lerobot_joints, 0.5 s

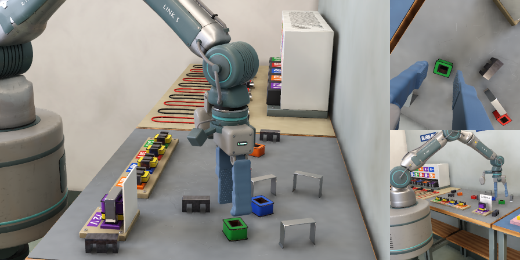R joints 50 48 79 0 52 -53, 453 -501 61, 0 0 -100, -5 100 0, 56. Torso joints 163. Camera 152 -1392 481, 25 92 -29, 97 -26 0
{"j1.pos": 49.9, "j2.pos": 48.4, "j3.pos": 79.0, "j4.pos": 0.1, "j5.pos": 52.3, "j6.pos": -53.0, "grip.pos": 62, "t1.pos": 162.7}

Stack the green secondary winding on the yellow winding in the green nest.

{"j1.pos": 49.9, "j2.pos": 50.3, "j3.pos": 77.9, "j4.pos": 0.0, "j5.pos": 51.0, "j6.pos": -50.9, "grip.pos": 62, "t1.pos": 162.8}
